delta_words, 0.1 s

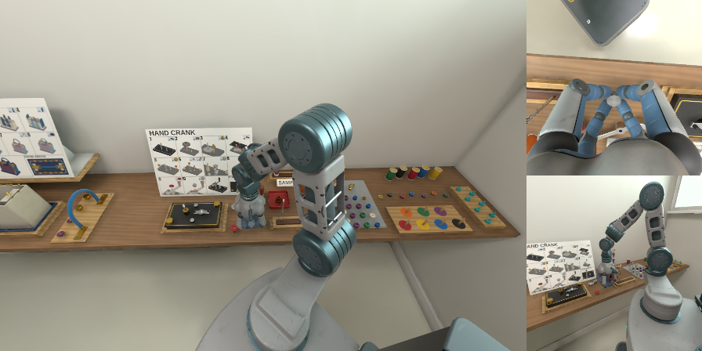R -46 687 442, 0 100 0, -77 0 63, 18, tips 0 -19 155, 18 0 156, 0 18 157, -19 0 157. Base. Head -43 45. Camera 742, 0 71 71, 100 0 0

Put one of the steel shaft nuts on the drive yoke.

R left 33 up 27 away 8 ccw 11 close 15t500520489i467500476m500467477r534500477 B500500500
